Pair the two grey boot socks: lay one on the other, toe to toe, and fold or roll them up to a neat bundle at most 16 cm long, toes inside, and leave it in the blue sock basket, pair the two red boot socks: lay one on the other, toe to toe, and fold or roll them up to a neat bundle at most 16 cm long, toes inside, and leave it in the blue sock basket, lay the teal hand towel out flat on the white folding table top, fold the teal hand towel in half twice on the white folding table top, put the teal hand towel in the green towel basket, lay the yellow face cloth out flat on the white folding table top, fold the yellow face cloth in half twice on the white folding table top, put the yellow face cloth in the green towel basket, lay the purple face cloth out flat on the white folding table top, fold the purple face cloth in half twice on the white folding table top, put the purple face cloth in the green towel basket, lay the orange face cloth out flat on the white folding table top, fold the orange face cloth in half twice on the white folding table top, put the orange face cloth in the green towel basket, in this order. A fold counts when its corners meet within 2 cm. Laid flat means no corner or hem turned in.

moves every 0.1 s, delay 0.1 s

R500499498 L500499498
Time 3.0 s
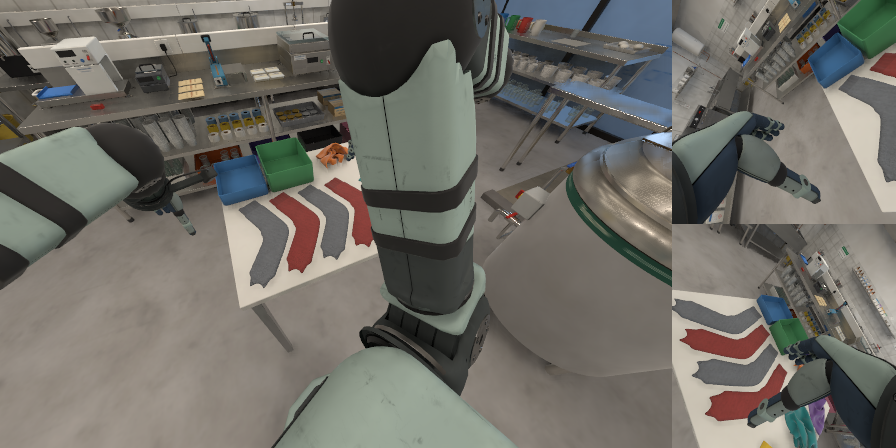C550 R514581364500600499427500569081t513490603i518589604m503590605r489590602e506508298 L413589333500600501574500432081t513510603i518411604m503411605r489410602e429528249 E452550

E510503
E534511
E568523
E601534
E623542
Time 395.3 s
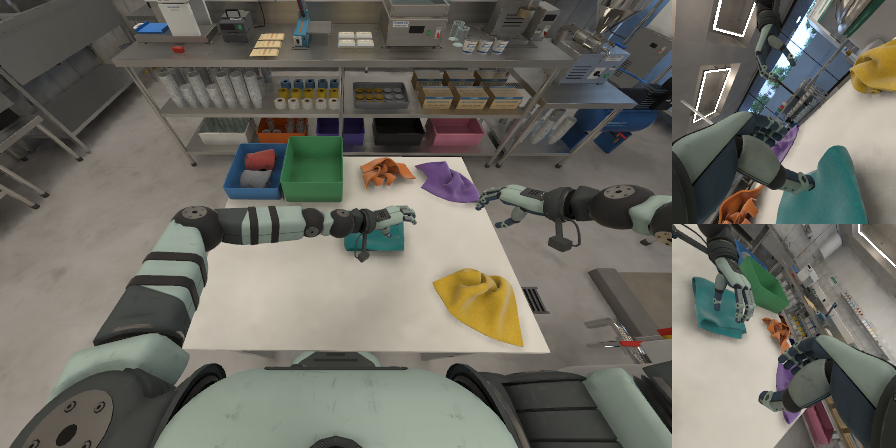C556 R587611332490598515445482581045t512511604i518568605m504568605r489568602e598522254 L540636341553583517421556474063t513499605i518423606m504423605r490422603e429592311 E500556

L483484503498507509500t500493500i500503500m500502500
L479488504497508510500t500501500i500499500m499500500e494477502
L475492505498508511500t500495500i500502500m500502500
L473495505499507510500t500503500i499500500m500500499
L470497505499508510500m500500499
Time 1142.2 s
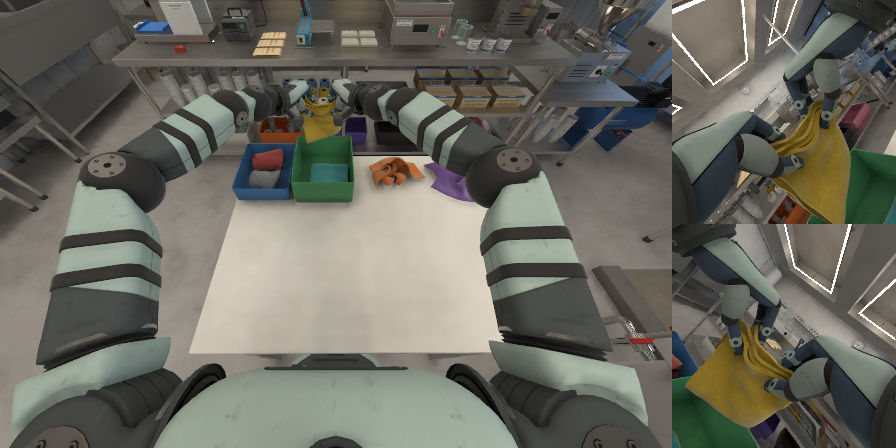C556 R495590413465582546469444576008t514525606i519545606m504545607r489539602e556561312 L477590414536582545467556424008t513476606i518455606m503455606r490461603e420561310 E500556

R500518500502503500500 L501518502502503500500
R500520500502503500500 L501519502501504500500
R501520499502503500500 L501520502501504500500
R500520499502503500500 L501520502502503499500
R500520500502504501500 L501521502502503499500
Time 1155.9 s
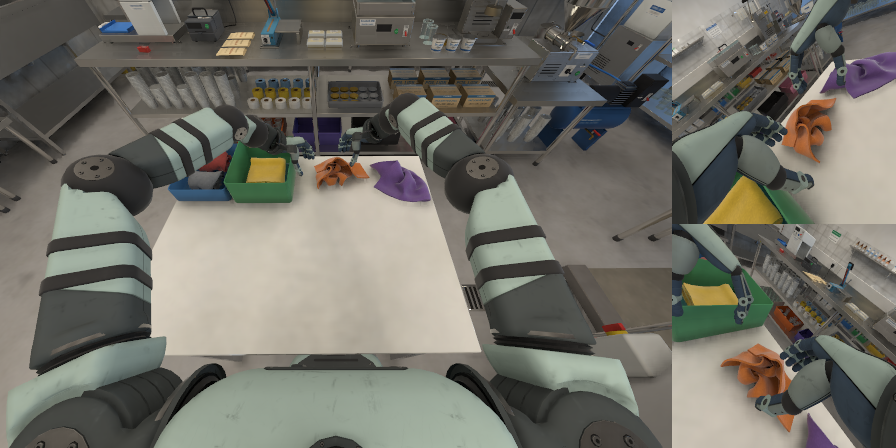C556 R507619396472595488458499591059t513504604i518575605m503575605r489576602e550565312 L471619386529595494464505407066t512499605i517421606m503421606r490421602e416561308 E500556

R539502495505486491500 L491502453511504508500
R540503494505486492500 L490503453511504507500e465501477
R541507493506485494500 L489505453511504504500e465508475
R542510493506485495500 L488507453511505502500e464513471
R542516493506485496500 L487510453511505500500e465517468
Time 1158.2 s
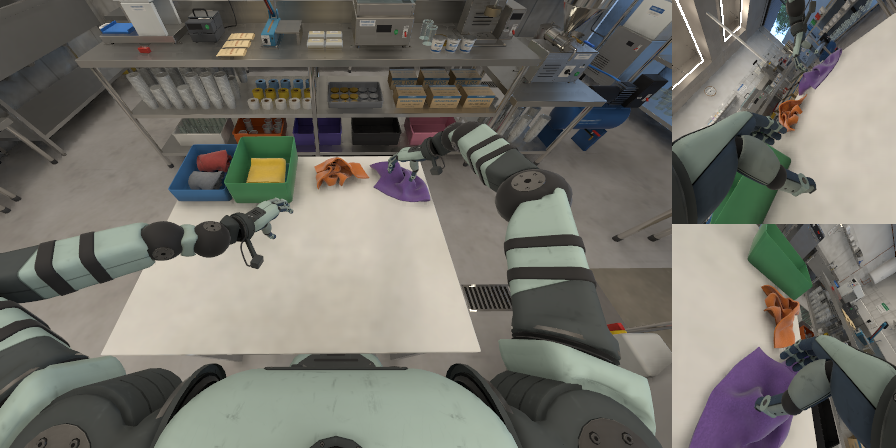C556 R551634391497600502417497555060t513503604i518576605m503576605r489576602e572569309 L457628340520593532450537422070t512502605i517419606m503419606r490419602e375571273 E500556

R500504497500499500500
R501508496
R500514494500499499500
R501518494500499499500
R501520495
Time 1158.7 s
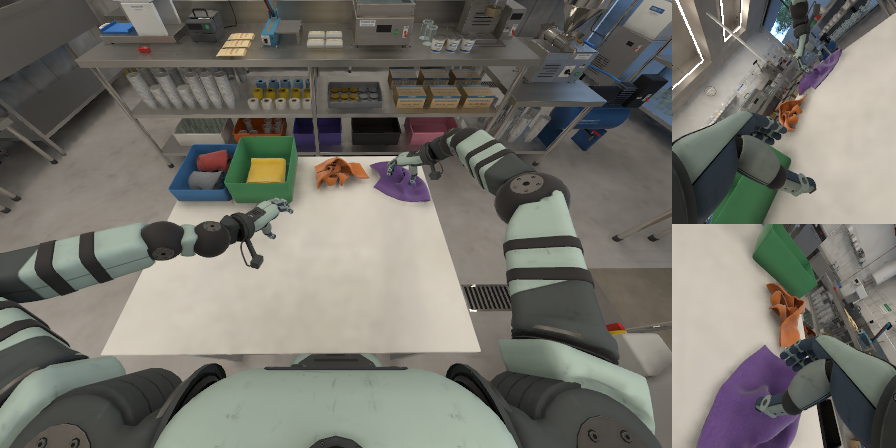C556 R551639390498600502416498554060t513503604i518576605m503576605r489576602e573571309 L457628340520593532450537422070t512502605i517419606m503419606r490419602e375571273 E500556

R500520496499499499500
R499520497
R499517497
R500511498
R500505498
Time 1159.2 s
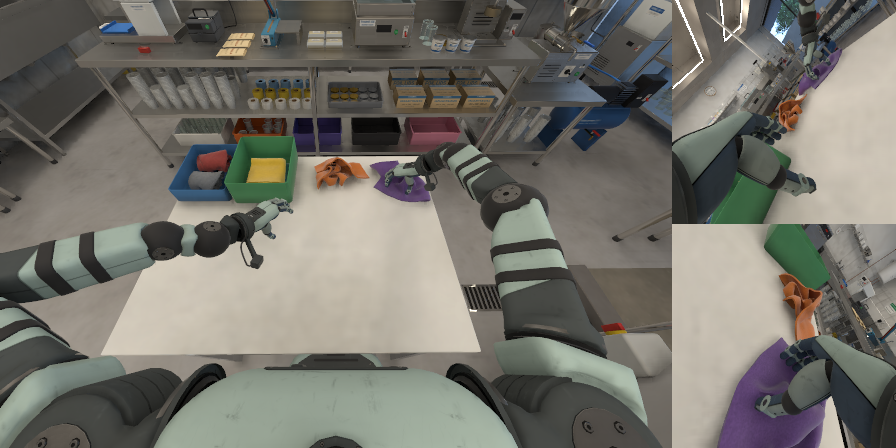C556 R551649389499600500415499553060t513503604i518576605m503576605r489576602e570578310 L457628340520593532450537422070t512502605i517419606m503419606r490419602e375571273 E500556

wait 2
R501499498
hold
R501500498
hold
R500501498
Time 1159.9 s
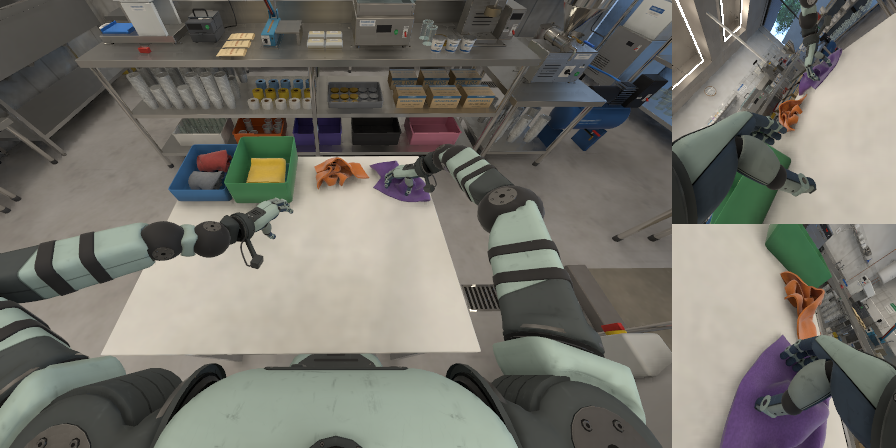C556 R551650389499600500415499553060t513503604i518576605m503576605r489576602e570579310 L457628340520593532450537422070t512502605i517419606m503419606r490419602e375571273 E500556

R500501498
R500501498
R500501498
hold
hold
hold
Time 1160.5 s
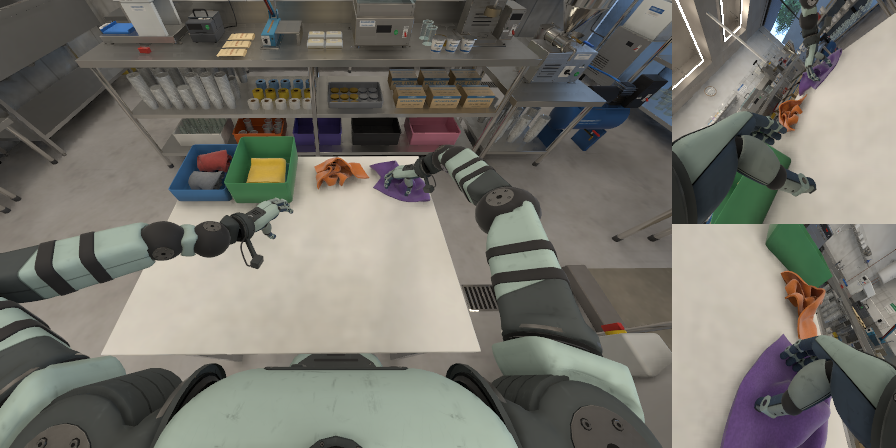C556 R551651389499600501415499553060t513503604i518576605m503576605r489576602e569580310 L457628340520593532450537422070t512502605i517419606m503419606r490419602e375571273 E500556

hold
R501501496t500500501i499500501
R501501493
R502501487m500500501
R503502480i500499500
R503502474t501505500m500498500r500498500
R502502470t501515499i500493500m500495499r500496500
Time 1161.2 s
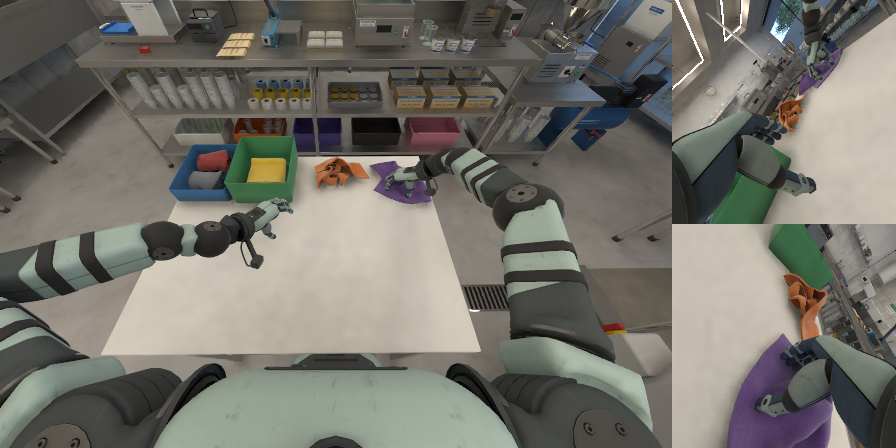C556 R552651385499600501415499553061t512503605i517576606m503576606r489576602e576575308 L457628340520593532450537422070t512502605i517419606m503419606r490419602e375571273 E500556

R500502469t502525497i500487500m500492499
R498502470t503522497i500487499m500491499r500495500
R495502471t502512498i500489499m500490500r500493500
R493501471499498500500i500492499m500490500r500490500
R490501470499497500500t500498500i501495499r500489500
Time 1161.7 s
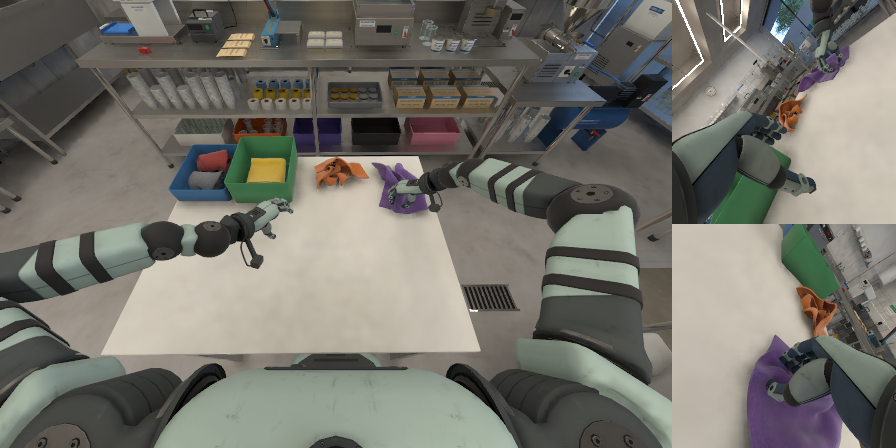C556 R551651371499600501415499553025t513527602i517563605m503566604r489570602e590568300 L457628340520593532450537422070t512502605i517419606m503419606r490419602e375571273 E500556

R488502470499496500500t500497501i501497500m500495500r500489500
R485502473499496500500t500497501r500492500
R482501476499496500500t500497501i500500501
R479502480499495500500m500499501r500497500
R477502485500494500500
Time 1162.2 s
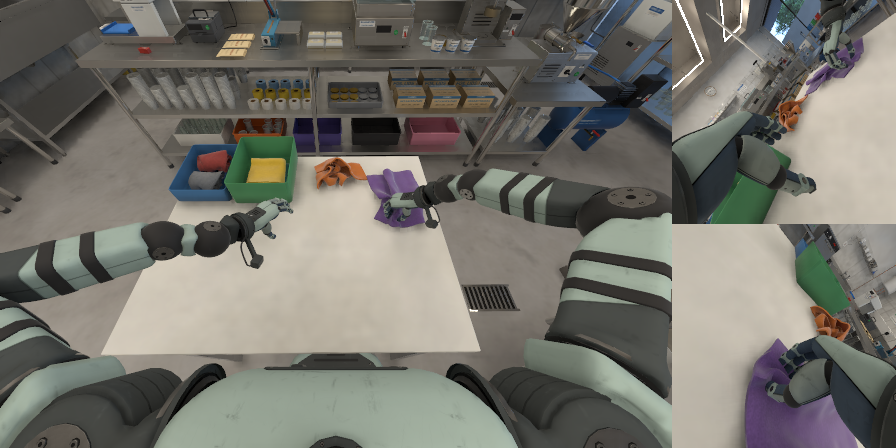C556 R543651358499600501412499547022t512524603i518558605m503558604r489556603e595565296 L457628340520593532450537422070t512502605i517419606m503419606r490419602e375571273 E500556

R474502487500493500500t501499501r500498500
R473502487499494500500
R472502486499494500500r500498500
R473502487500493500500t501501500m500499500
R473502487500493500500
